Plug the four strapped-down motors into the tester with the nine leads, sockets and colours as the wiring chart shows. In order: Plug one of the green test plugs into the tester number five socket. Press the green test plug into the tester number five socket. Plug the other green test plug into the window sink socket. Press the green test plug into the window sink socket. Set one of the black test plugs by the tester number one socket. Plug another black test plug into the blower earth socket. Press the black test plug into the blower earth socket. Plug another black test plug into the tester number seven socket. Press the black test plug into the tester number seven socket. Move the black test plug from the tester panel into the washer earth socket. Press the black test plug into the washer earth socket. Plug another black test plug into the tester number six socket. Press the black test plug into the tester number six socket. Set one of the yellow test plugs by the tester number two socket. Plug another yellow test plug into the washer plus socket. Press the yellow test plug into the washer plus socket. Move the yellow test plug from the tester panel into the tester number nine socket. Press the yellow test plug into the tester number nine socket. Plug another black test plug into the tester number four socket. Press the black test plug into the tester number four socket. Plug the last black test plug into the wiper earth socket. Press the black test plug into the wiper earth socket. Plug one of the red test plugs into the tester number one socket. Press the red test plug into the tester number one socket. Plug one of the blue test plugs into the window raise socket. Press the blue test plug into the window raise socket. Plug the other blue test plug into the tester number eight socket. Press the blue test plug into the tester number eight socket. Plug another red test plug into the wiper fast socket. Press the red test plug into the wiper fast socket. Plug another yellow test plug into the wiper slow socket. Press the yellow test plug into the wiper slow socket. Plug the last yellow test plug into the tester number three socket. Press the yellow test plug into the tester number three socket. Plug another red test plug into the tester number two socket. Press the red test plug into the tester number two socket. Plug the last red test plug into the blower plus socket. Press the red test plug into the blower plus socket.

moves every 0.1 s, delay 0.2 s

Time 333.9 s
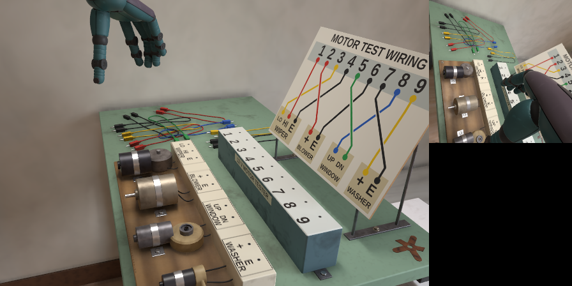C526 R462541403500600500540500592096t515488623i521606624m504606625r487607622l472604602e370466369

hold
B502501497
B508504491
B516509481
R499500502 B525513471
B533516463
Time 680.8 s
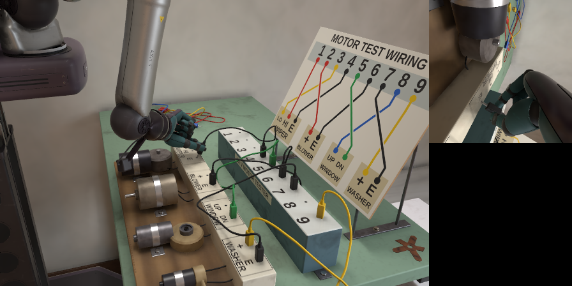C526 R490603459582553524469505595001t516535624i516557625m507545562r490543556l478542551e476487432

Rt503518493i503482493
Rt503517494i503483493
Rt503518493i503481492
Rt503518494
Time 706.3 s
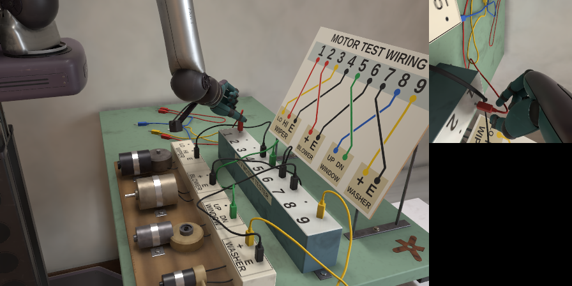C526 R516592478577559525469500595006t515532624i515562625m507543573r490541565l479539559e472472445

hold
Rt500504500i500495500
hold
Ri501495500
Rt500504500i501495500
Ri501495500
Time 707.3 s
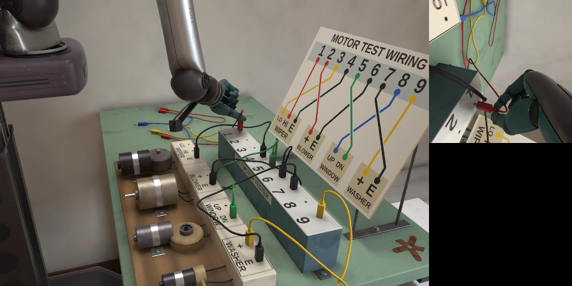C526 R516591478577559525469500595000t515537624i516555626m507543574r490540566l479539559e472472445

Ri502490496l501500497
Rm500500497r500500497
R499500500m500500497r500500497l501501497
R499501500t501510497m500500497
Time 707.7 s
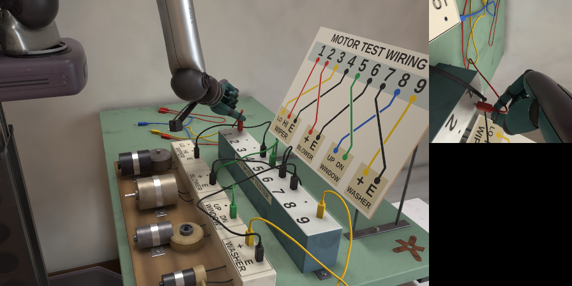C526 R516591478577559525469500595000t515538624i517554626m507544571r491540563l479539557e472472445

R499504499i502489496m500500497r500500497
R499506499i502488496m500500497r500500497l500500498
R498508498t501512496i502486495m500500497l500500498
R498509498t502514495i502484494m500500497r499501498
R498510497t503515495i503483493m500500497r499501498l500501499
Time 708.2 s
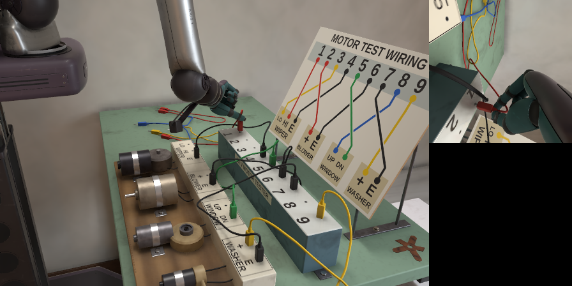C526 R516592478577559525469500595000t514538624i517554626m507544567r491540559l479540553e472473445

R499510498t504517494i503481492m500501498l500501499
R500511498r500501499
R499511497m500501499l500501499
R499513495t503514495i496486494r500502499
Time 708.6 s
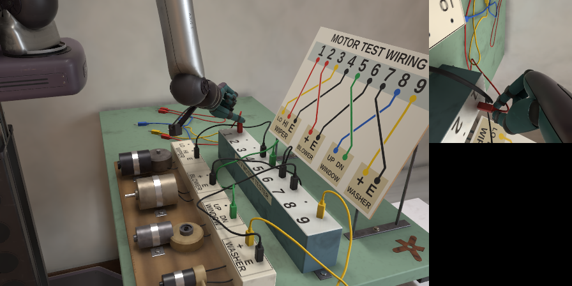C526 R515593479577558526468499595000t514539624i522553626m507544563r490541557l479541552e473474444

hold
hold
Rt511514496i500482493m500500501
Rt512516496i501481492
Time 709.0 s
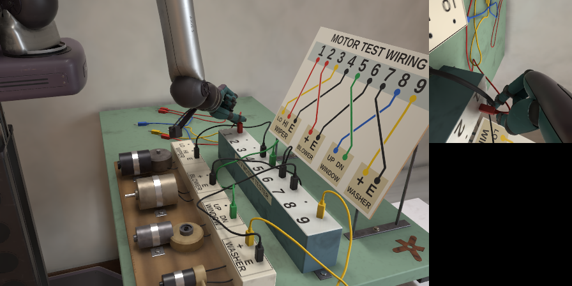C526 R515595479577558526468499595000t504540622i519554626m507545563r490542556l478542551e474476444

hold
hold
R499503498t511516495m500500499
R499501499t511512497i497483493m500500501r500500501l500500501
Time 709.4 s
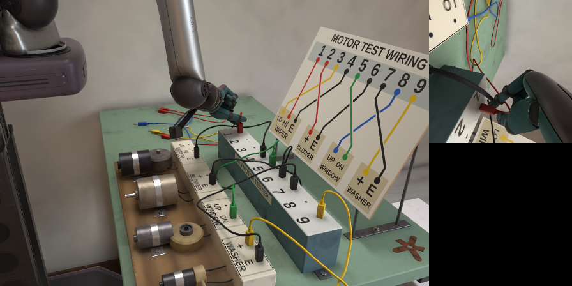C526 R515595479577558526468499595000t505540623i523554627m507545564r490543556l478542551e474475444

R499499500t510501499i494496497m500499505r500499502l501498503
R499498500t509492501i492507499r500499505l501497505
Rt508490501i492510499m500498508r500498508l500498504
Rt509491501i496510499m500500506l500499503
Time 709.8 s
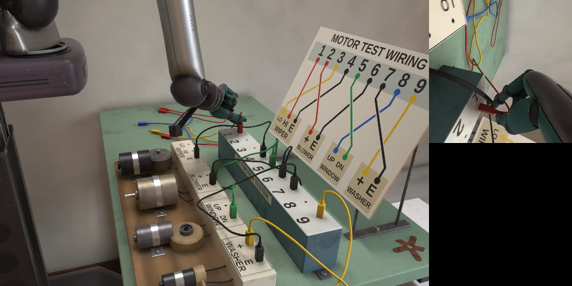C526 R515594479577559525469500595000t508537623i518556626m507544567r490542559l479540554e473474445

R498498500m500500505r500499505l500500502
R496497499t500498500i499502500
R485489495t499500500l501500502
R473479492500500501500t498501500
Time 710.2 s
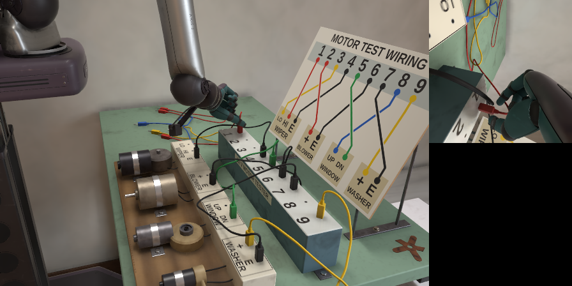C526 R515594479577559525469500595011t517529624i515565625m507544574r490540566l478539557e473474445

R465469496498501507500i500499500l500500502
R464466504496502513500
R464476519494502519500
R465488531494503522500
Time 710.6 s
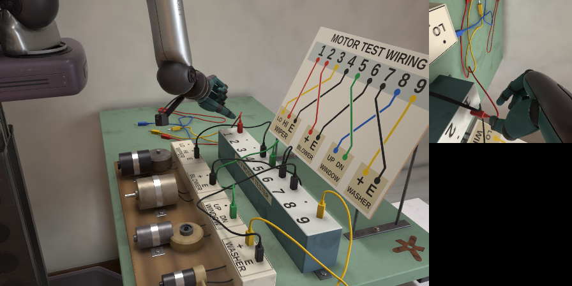C526 R505586477573564523470500595009t515529624i515564625m507543574r490540566l479539559e465463447

R466497539494503523500
R466499541494503523500
R466499542493502523500
R465499542494502523500
